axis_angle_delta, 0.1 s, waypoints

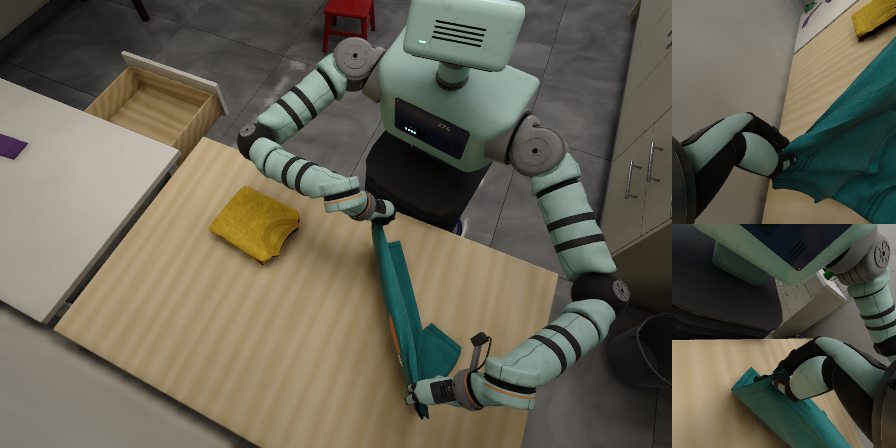R 352 10 175, 3 -3 -100, -71 70 -5, 0, tips 15 37 102, 18 49 105, 8 47 105. L 621 279 176, 5 -6 -100, -70 71 -8, 0, tips 14 -36 102, 17 -49 105, 2 -46 104. Base. Camera 739 179 995, -36 -27 -89, -57 82 -2

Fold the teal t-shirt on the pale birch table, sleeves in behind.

right position: 0.1 -0.1 0.4; rotation: -0.94 -0.21 0.25 0.1; thumb: 0.4 3.0 -2.1; index: -0.2 -2.5 -1.4; middle: -0.3 -1.3 -0.7
left position: 0.1 -0.1 0.4; rotation: 0.86 0.46 0.22 0.1; thumb: 0.4 -3.3 -2.2; index: -0.1 2.6 -1.5; middle: 0.2 1.1 -0.6
base: 0.1 0.0 0.0
